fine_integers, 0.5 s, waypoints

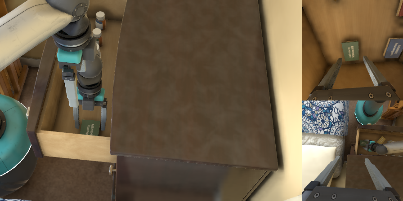R 426 -179 450, 0 0 -100, 0 100 0, 80. L 417 -57 63, 1 -26 -96, 100 3 0, 68. Camera 555 -644 1112, 3 56 -83, 99 7 9
42644,-17880,45005,8,31415,-4,8000,41656,-5684,6325,20488,21032,-2730,6800

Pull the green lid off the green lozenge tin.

42645,-17880,44998,8,31416,-4,8000,41392,-5346,2703,20480,21051,-2722,6800
